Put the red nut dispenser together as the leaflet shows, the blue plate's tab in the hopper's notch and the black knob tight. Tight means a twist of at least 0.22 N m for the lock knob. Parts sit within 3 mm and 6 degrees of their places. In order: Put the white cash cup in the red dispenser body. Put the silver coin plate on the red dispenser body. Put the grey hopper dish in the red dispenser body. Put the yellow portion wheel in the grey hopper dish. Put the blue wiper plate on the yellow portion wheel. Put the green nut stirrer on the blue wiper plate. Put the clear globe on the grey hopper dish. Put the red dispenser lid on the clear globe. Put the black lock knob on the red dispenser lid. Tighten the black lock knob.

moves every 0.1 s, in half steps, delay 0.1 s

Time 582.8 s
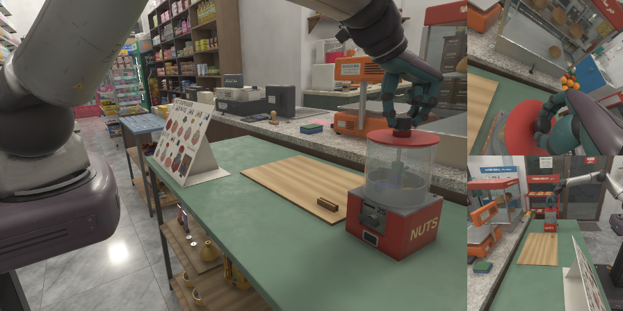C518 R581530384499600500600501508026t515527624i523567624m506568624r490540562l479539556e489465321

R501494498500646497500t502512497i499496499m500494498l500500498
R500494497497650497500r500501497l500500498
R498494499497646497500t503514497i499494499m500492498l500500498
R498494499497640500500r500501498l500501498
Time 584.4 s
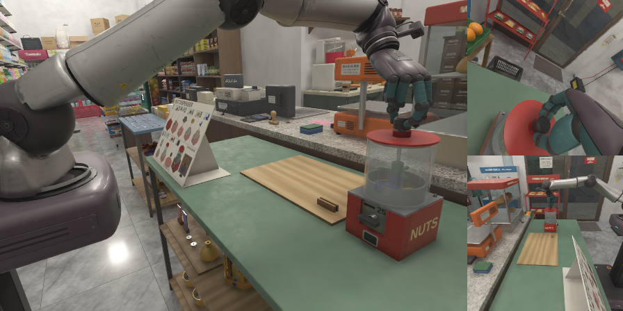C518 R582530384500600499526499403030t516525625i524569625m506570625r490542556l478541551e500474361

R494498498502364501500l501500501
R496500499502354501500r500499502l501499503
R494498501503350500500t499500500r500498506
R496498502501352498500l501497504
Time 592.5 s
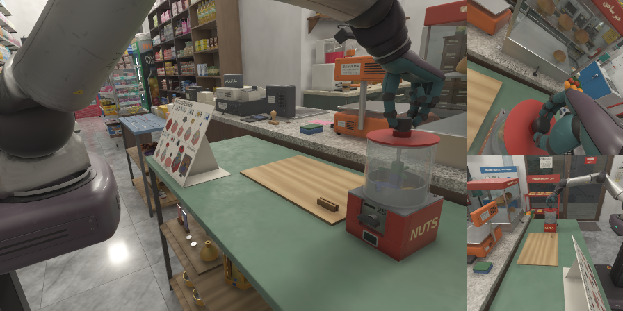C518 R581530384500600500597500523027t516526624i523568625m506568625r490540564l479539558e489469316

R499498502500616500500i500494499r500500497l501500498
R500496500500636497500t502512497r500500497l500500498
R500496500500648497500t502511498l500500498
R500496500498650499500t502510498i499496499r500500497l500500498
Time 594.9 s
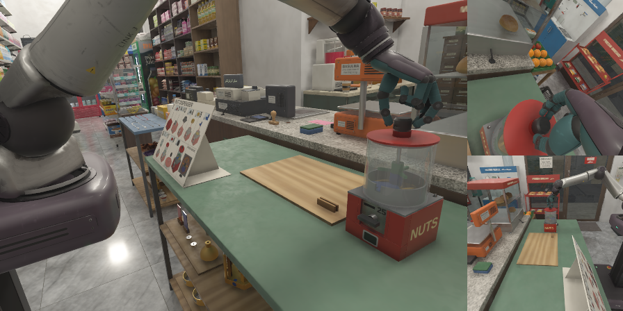C518 R581530384499600499594501465033t516523624i524570625m507571625r490542560l478540556e490460337

R498496499503382497500t499500500i500501500r500499506l501499504e507588369
Rt500505500i500498500m499498500r500500503l501500502
R501494496503486497500t500512498i499495499m499495499r500500499l500500499
R498498499501548498500t501516496i499492498m499492498r500500497l501500497e493458549
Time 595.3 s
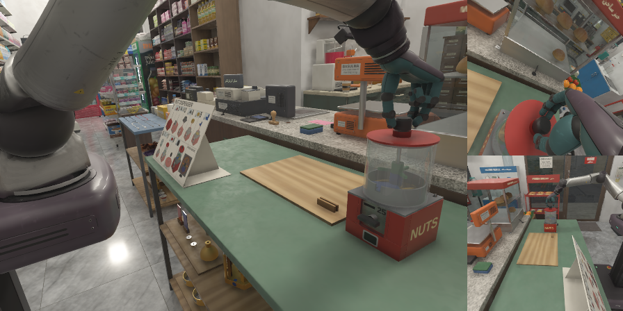C518 R581530384500600500597500523030t515525624i524570625m506570625r490541565l479539559e489469316

R497498503500594500500t501515496i499494499r500500497l501500497
R499498502500626500500t502515496i499493499m500494498r500500497l501501498
R500496500501642498500r500500497l500500498
R501496498500650497500l500500498
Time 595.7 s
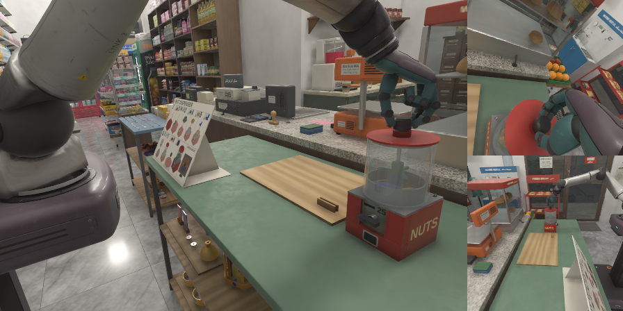C518 R581530384499600500597501475025t514527623i523568625m506567624r490541561l479540555e489463327

R498496499497650497500t503514497r500501497l500500498
R498496499496644499500t504513497i500495499m500496499l500501498
R498496499497634500500t503511497i500496499m500497499r500500498
R497496500497600500500t502505499i500498500m500499500r500499500
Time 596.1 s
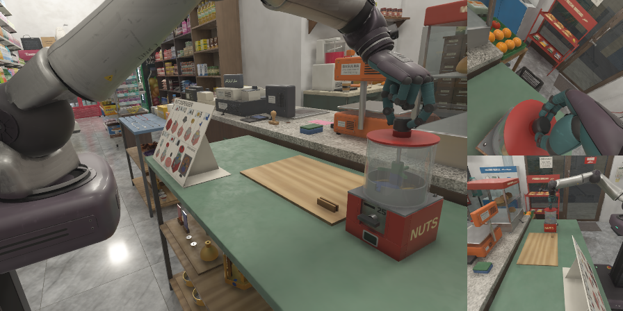C518 R582530384500600501549501413025t514526624i523567625m506567624r490541558l479540553e496466349

R497498500498554499500t500499500i500501500m500500499r500499501l500499501
R496498499498490499500t501497500i499503500m500502500
R497498497500434500500t501498500r500500501
R497498497500390500500
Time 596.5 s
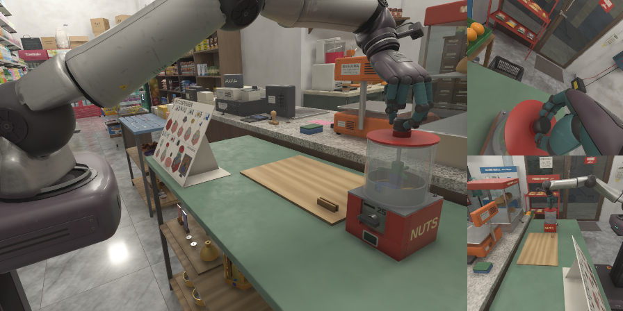C518 R582530384500600500526500403029t513524624i523569625m506569624r490540559l478539553e500474360

R497498497500366500500
R496498499500356500500
R494498501500352500500
R494498501501352498500
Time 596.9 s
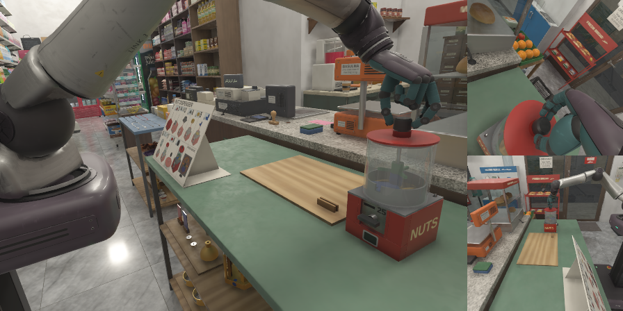C518 R582530384499600500583500444031t514523624i523570625m506569624r490540559l478539554e493462342

R494498501501356498500e482542358
R498496499503378497500t501501500i501501500m500501501r500500507l501500506e502578369
R500494497503422497500t501506499i501499500m500499500r500500506l501500505
R501496498504480498500t502512498i500495499m500495499r499501502l500501502
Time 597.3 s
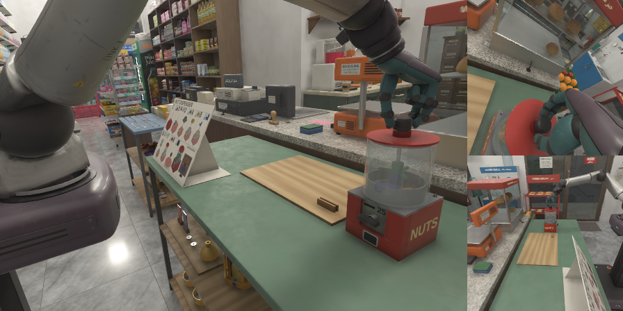C518 R581530384499600499599501517031t514524624i523570625m506570625r491540562l479539556e489465321

R498498499503544500500t502517496i499492499m500493498r500500497l500500497e493460543
R499498502500592500500m500494498r500500497l501500497
R499498502500624500500t502516496m500494498r500500497l501501498
R500496500498640499500t502515496r500500497l501501498
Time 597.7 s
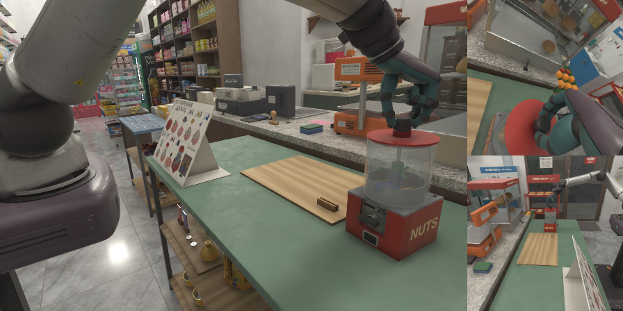C518 R581530384499600500600501496025t514527624i523567625m506568624r490540561l479539555e489465322

R500496497500648497500t503513497i500495499l500500498
R500496497497652497500t503512497m500495499r500501497l500500498
R498496499497646497500i500496499l500500498
R498496499496638499500t502511497i500497499m500496499l500501498
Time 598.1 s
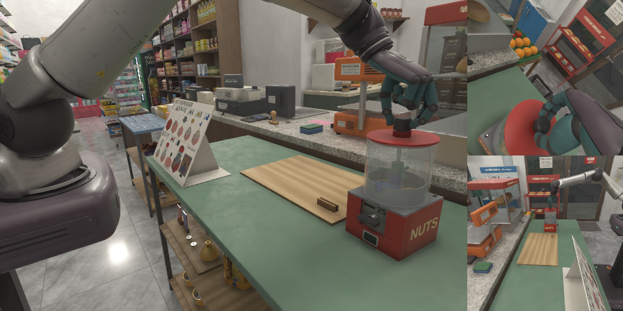C518 R582530384499600501566501425025t515526624i524567625m506567624r490541558l479540553e493463343

R497496500498608499500t502510498i500498499m500497499r499501498
R496496499498566499500t503509498l500501499
Rt504508499i499499500r499501499
Rr500501499
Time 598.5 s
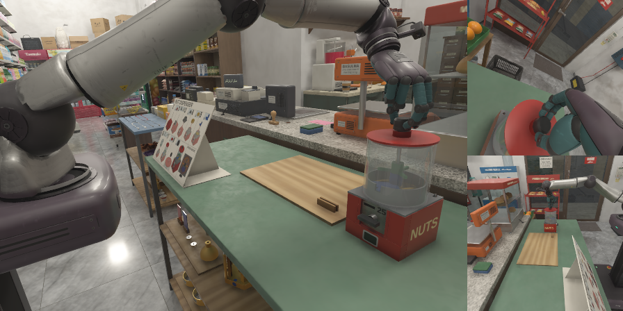C518 R582530384500600500518500402026t514527624i524567625m506568625r490542556l478541551e500475361

Rt503507499
Rt501505499m500497500r500501500
R497498497500502500500t501504499i500498500r500500501l500500501
Rm500498499
R498498499500500500500t501502500i500499500m500499500
R498498499500494500500t500501500i500501500m500501500r500500499l500500499
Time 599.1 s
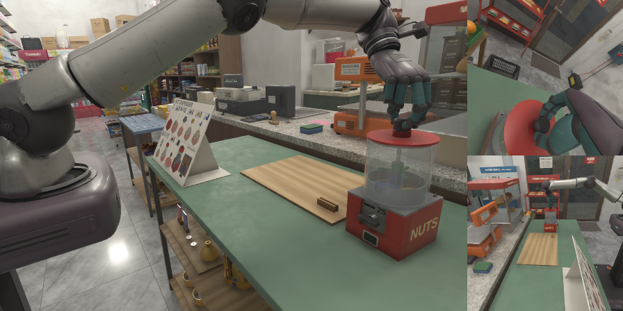C518 R581530384500600500515500401027t516526624i523568625m506568625r490542557l478541552e500476362

R498498499500466500500t500498500i500503500m500503500
R498498499500428500500t500498500i500503500
R497498497500390500500
R495498496500368500500t500498500l501500501
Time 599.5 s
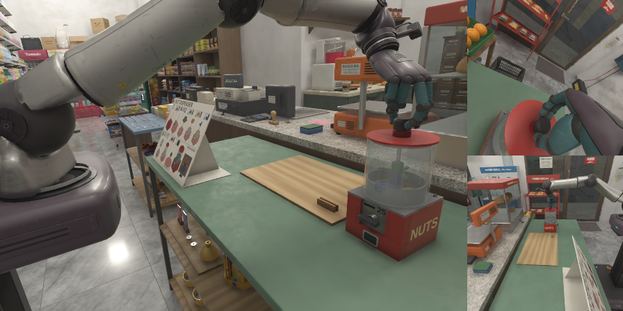C518 R582530384500600500530500404031t516524625i523570626m506570625r490542556l478541551e499472358

R494500498500356500500r500499502
R494500501501352498500
R496498502501352498500l500499501
R496498502501354498500r500499504l500498504e482542355
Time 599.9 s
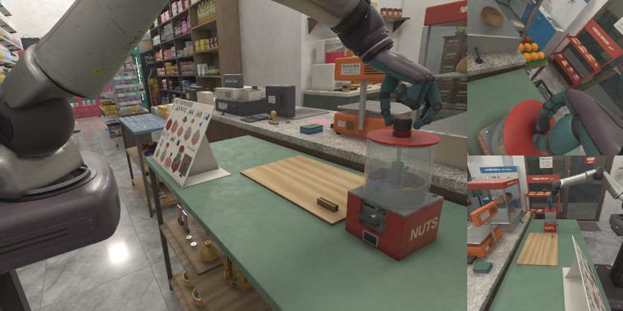C518 R582530384499600499587501451034t516523625i523571626m506571625r490541557l478541552e491461338

R497496500501372498500t499501500i500499500r500499508l501498508e504586363
R500496497503416497500t500506499i500497499m500497499r500499507l501499506
R501494496504474498500t499501500i500498500m500499500r500500505l501500504
R498496499503538500500t500507498i500497499m500497499r500500501e495468535
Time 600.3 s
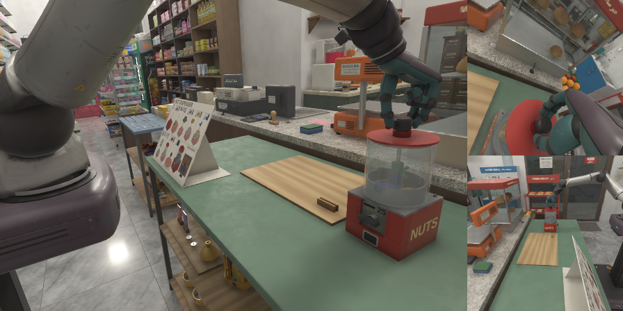C518 R581531384499600499598501521032t515524624i523570625m506571625r490540564l479539558e489469317

R497498500501588498500t501512497i500495499m500495499r500500497l500500498
R497498503500620500500t501517496i499493498m500493498r500500497
R500496500500638497500r500500497l501500497
R501494498500648497500i499493499m499493498r500500497l501501497
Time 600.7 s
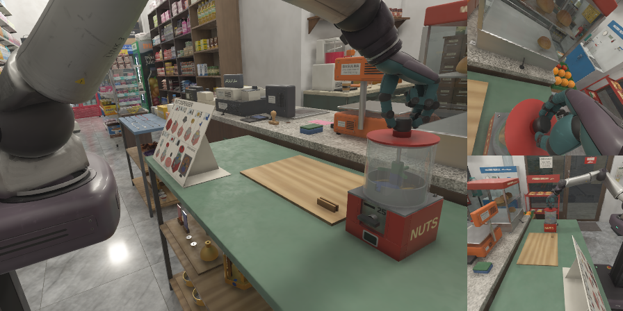C518 R581531384499600500599501488026t514527623i524568625m507568625r490540563l479539558e489463325

R501494498497650497500t503514497
R498494499497646497500t504513497i499494499r500500497l500500498
R498494499497638500500t504512497i499497499m500496499r500500497l500500498
R496496499497608500500t502506499i500498500m500498500r500500499l500500499
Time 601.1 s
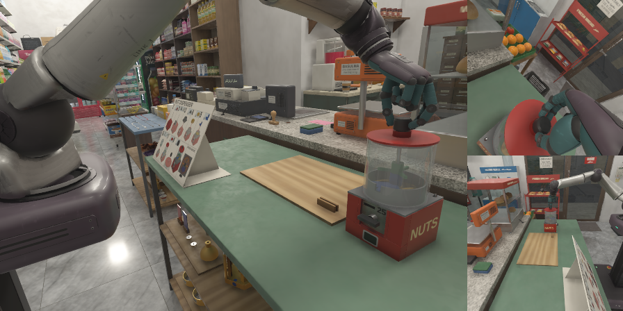C518 R582530384500600501560501420025t513527624i524566625m506567625r490540560l479540555e495466347

R496496499497564500500t500501500i501500500m500500499r500500501l500500501
R497496497498504499500t500498500i500502500m500502500
R497498497498444499500t500497500i500503500m500502500
R497498497500398500500m500502500
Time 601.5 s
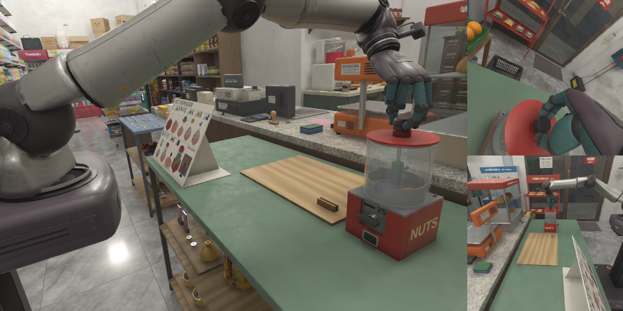C518 R582530384500600500520500402027t513526624i524568625m506569625r490540560l479540555e500475360

R497498497500370500500i500501500m500501500
R496498499500356500500m500500499
R494500501500350500500
R494500501500350500500m500499500
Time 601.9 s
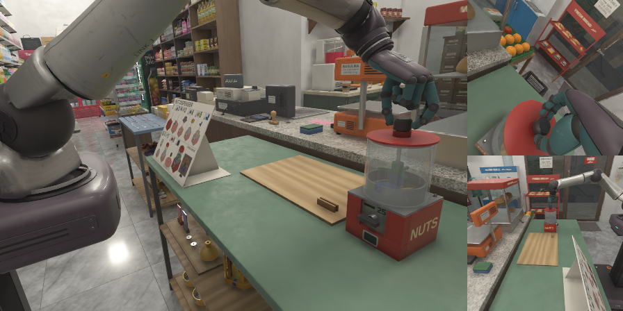C518 R582530384500600500574500432032t513523624i524569625m506570625r490540560l479540555e493463343

R494498501501354498500t500499500r500500501e477530359
R497496500503370497500t502503500i500498500m501497501r500500506l500499505e498576364
R500494497503412497500t502505499m501500500r500500505l500499504
R500494497503466497500t502512498i499495499m500497499r500501501l500500501
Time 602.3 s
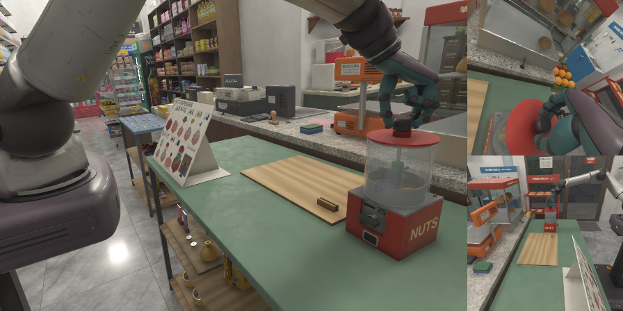C518 R581531384499600499600501507031t513523624i524569625m506569625r490540562l479539556e489465321

R499498502503532500500t502516496i499493498m500495498r500500497l501500497e494470532
R499498502500582500500t501513497i499495499m500496499l501501497
R499496502500618500500t501513497m500497499r500500497l501501498
R500496500500638497500t503511497r500500497l500501498
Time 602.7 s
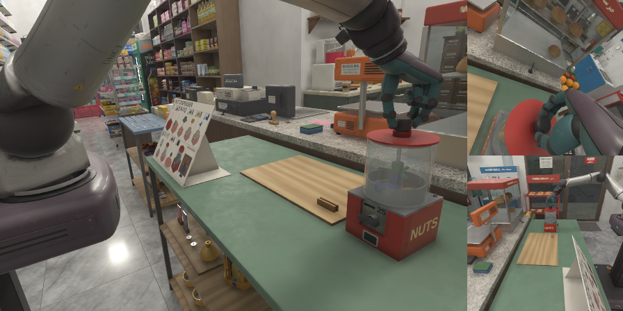C518 R581531384499600500600501507025t514527624i523567625m506568624r491540562l479539556e489465321

R500496497500648497500t503512498i499494499m500495499l500500498
R500496497500652497500t503511498m500496499r499500497l500500498
R498496499498646499500t503510498i500495499l500501498
R498496499497638500500t503509498i500497499m500499499r500501498l500501498
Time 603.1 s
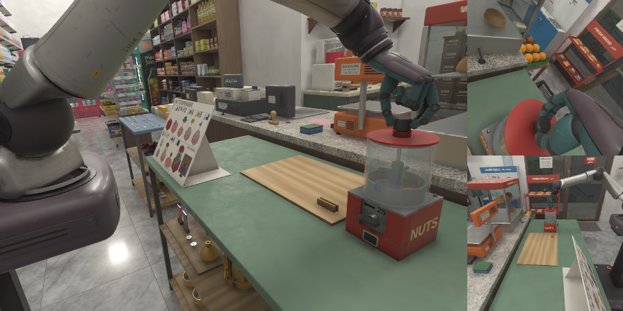C518 R581530384500600501576501435025t514527624i523566625m506567624r491540559l479540554e493463342

R497496500497614500500t503507499i500499500m500499500
R496496499497574500500t504505499m499500500r500502499
R496496499t504504499i500499500r499501500l500500501
Rt503503500i500499500m500499500r499501502
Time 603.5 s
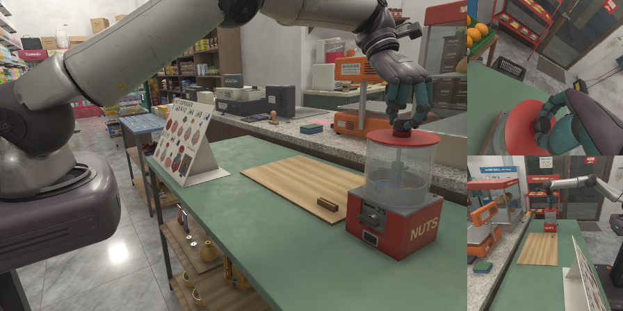C518 R582530384500600501520501402026t514527624i524567625m506569625r490541557l479541552e500474361

R497498497t502502500r500500503l500499502
Rl501499502
Rm500500499r500499502l501499502
Rt501502499i499499499r500499502l501500502
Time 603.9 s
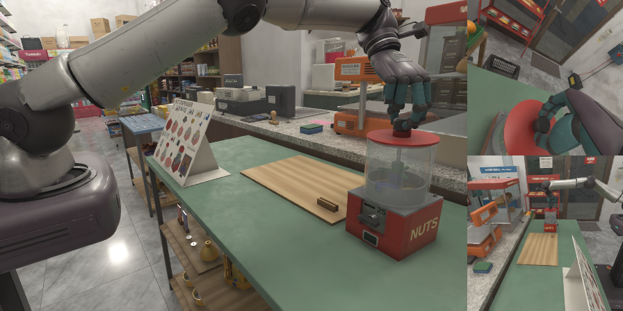C518 R581530384500600500515500401027t515526625i524567626m506568625r490542560l479540554e500476362

Rt501501499m500501500r500499502l500500502
R498498496r500500502l500500502
Rt501505499i500498499m500499500
Rt501510498i500496499m500496499r500501499l500500499
R497498497t502515497i499494499m500494498r500500497l500501498
Rl501501498
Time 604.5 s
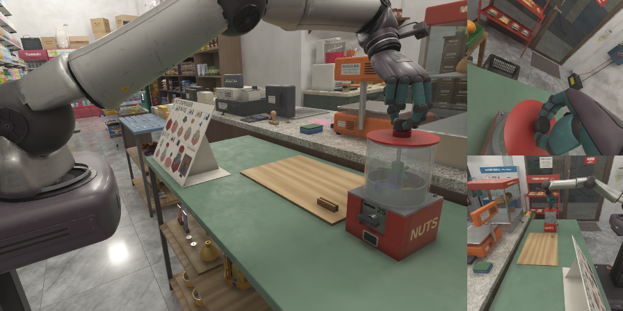C518 R581530384500600500515500401026t515526624i524567625m506568625r490541562l478540556e500476362

Rt501513497m500496499r500500497l501501498
Rt501509498i499495499m500497499l500500498
R497498497500498500500t500504500i500498500m500499500r500501500l499500500
R497500497500490500500t500499500i500501500m500501500r500500502
R498500496500456500500t500497500i500503500m500503500r500500502
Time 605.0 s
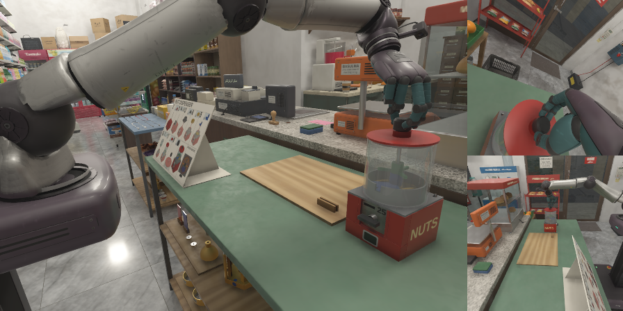C518 R581530384500600500515500401026t515527624i523567625m506567624r490541559l478541554e500476362

R500500497500416500500
R498498496500382500500l501500501
R496498499500362500500m500499500
R494498501500354500500m500499500
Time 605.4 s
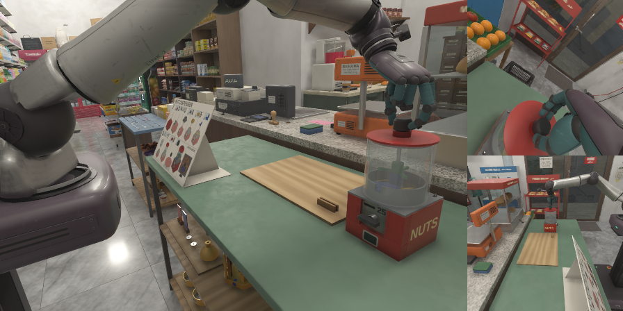C518 R582530384500600500549500413032t516523625i523570625m506570624r490541561l478541555e497468352

R494500501501350498500t499502499
R494498501501354498500
R496498502503358500500e488556355
R497494500503384497500t500501500m500501501r500499505l500498504
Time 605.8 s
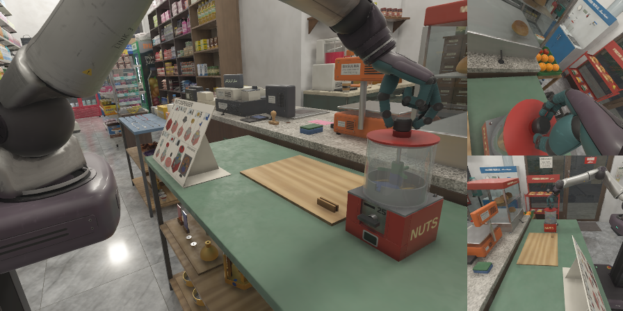C518 R581531384499600499597501476031t515524624i523570625m506569624r490541561l478541555e489461330

R501494498t500506500i500497500m500498500r500499504l500499503e506566417
R500494497503488497500t501512498i500494499m500495499r499500500l501500500e502518478
R499498502501550498500t501516496i499492498m500492497r500500497e496460549
R499498502500596500500t501514496m500495498
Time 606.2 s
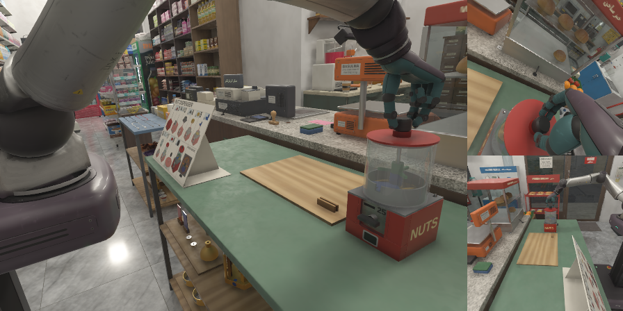C518 R581530384500600500597500523027t516526624i524568625m506568625r490540564l478539558e489469316

R499498502500626500500i499493499m500495499r500500497l500500498
R500496500500640497500t503512497i499494499l500500498
R501496498500648497500t503511498r500500497l500500498
R500496497497650497500t503510498i499495499m500496499r500501497l500501498
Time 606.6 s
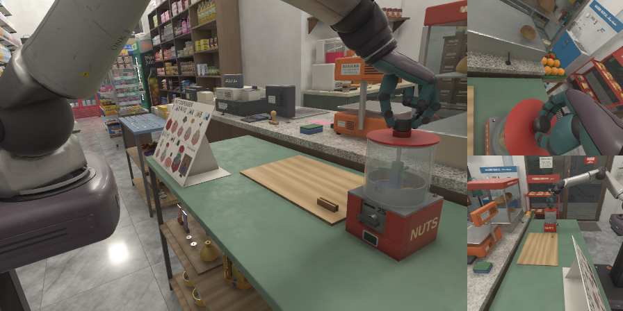C518 R581531384499600501594501465025t514527624i524567625m506567624r490541560l479540555e490461332

R498496499498644499500t503509498i500496499m500498499l500501498
R498496499497634500500t503507499i500499500m500499500
R497496500497600500500t501503500m500499500
R497498500497554500500t501500500i500501500m500500499r500499501l500499501
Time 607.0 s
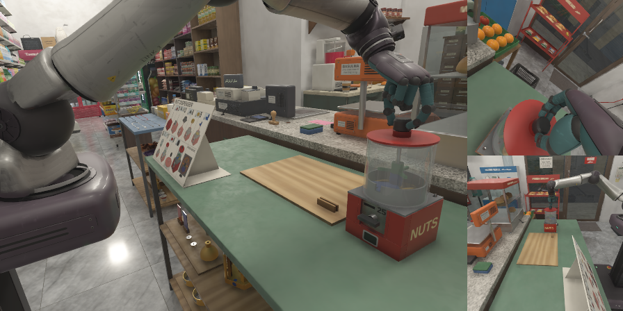C518 R582530384500600501541501409025t513526624i524566625m506566625r490541558l478541553e498469354

R497498497498490499500t501498500i500503500m500502500
R497498497500432500500t501497500i500503500m500502500
R495498496500390500500m500502500
R494498498500366500500
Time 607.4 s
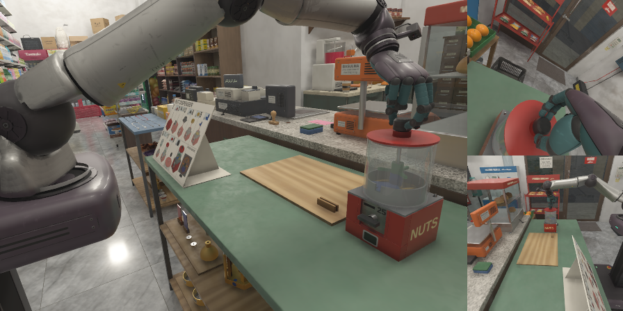C518 R582530384500600500531500405030t514524624i524569625m506568625r490540559l478540553e499471357

R494500501500356500500
R494500501500352500500
R496498502501352498500i500501500r500500502l501500502
R496498502503356500500m500501501r500500503l501499504e484546357
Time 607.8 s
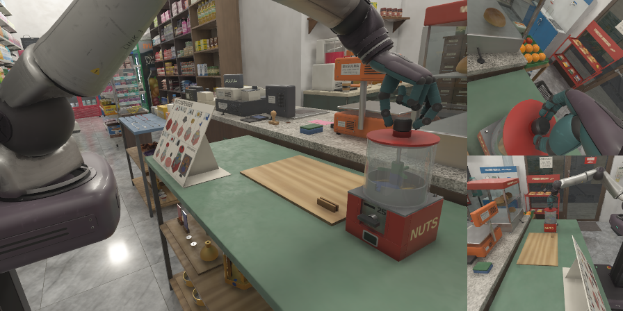C518 R582531384499600499588500453033t514522625i524570625m506570625r490540559l478540553e491461337

R498496499503376497500t501503500i500499500r500500507l501499506e505584369
R500494497503422497500t501508499i500496500m500498500r500500505l500499504
R501494496503480497500t502514497i499493499m500495498r500501500l500501500
R498496499501544498500t502516496i499492498m500492497r500500497l501500497e494464542
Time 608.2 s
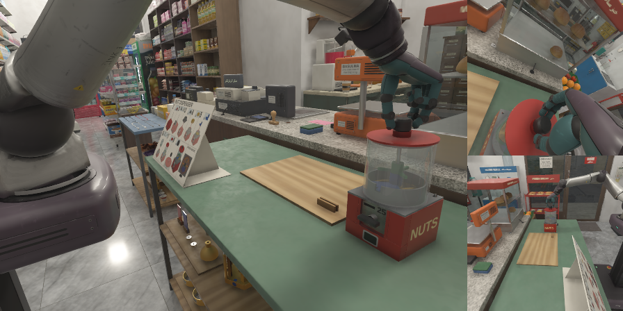C518 R581531384500600499598500521030t515525624i524569625m506570625r490540565l479539559e489469317

R499498502500590500500t501513496m500495498r500500497
R499496502500622500500t501512497m500496499r500500497l501500498
R500496500501640498500t502511498i499494499m500497500r500500497l500500498
R500496500500648497500t503510498l500500498
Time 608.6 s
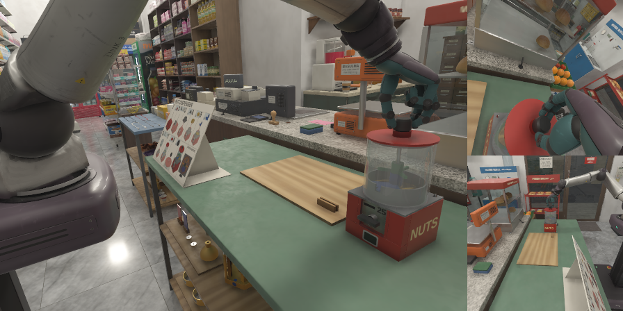C518 R581531384499600500599501487025t514527624i524567625m506567624r490540562l479539556e489463326

R498496499497650497500i499495499r500500497l500500498
R498496499496644499500t503509498i500497499m500498499l500501498
R498496499497636500500t503508499i500498500m499500500l500501498
R498496499497606500500t504506499i500499500r499501499
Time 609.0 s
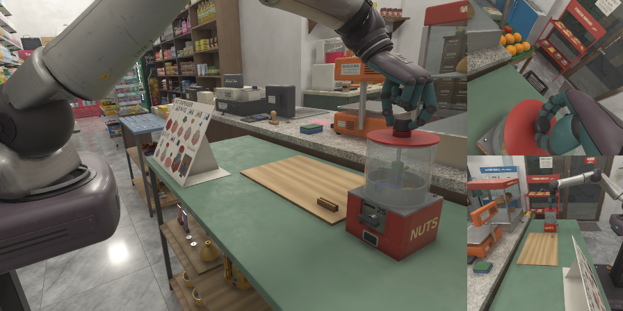C518 R581531384500600501558501419025t513526624i524566625m507566624r490540558l479540553e496466348

R496496499498566499500t504506499r499502500l500501500
Rt505504499m501500500r500501501
R497498497t504503500i500499500r500500502l500500502
Rr500500503l500499502
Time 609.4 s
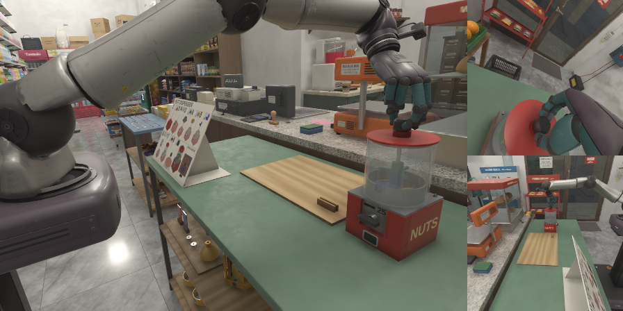C518 R581530384500600500516500401027t514526624i524568626m506568625r490542558l478541553e500476362

Rr500500503l501499503
Rt502503499i499499499m499500500
Rt501502499l500500501
R498498499500496500500t500501500i500499500m501500500r500500499l500500499
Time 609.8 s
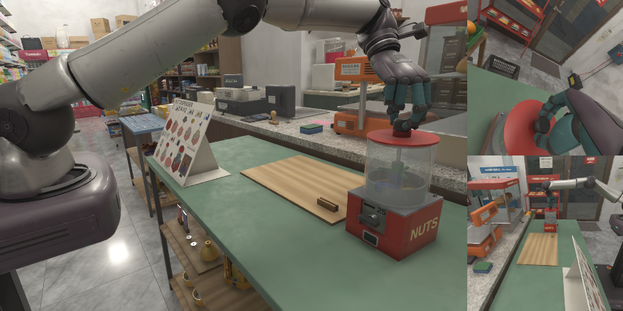C518 R581530384500600500515500401028t515525625i524568626m506568625r490541561l479540556e500476362

R498498499500484500500t500499500i501501500m501501500
R498498496500448500500t500497500i501504500m501504500l500500499
R498498496500408500500t500496500i500504500
R497498497500376500500
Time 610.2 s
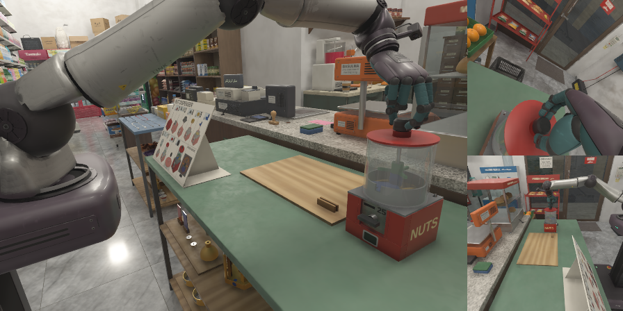C518 R582530384500600500529499404032t514523624i524570625m507570625r490541560l478540555e500474360

R494498501502360501500m499500500
R494500501502354501500m500499500
R494500501500350500500i500501500m500499500r500500501
R494498501501354498500t500501500r500500502l500500502
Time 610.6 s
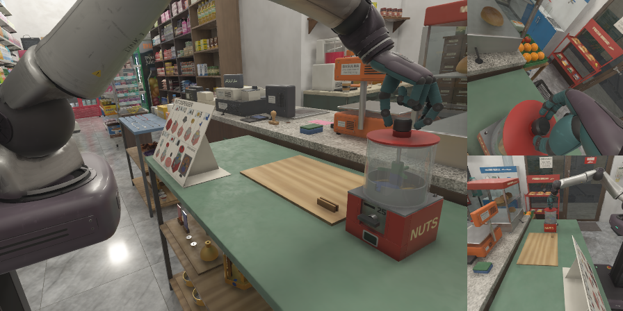C518 R582531384499600500587501451036t514521625i524572626m507571625r490541560l478540555e492462340

R496496502501358498500t501504500i500497500m500498501r500499506l501499505e491562357
R497494500503394497500t501504499i500497499m499499500r500499505
R500496497503442497500t500502500i500498500e508558431
R498496499504508498500t500504499i500498499m500498499e499496502
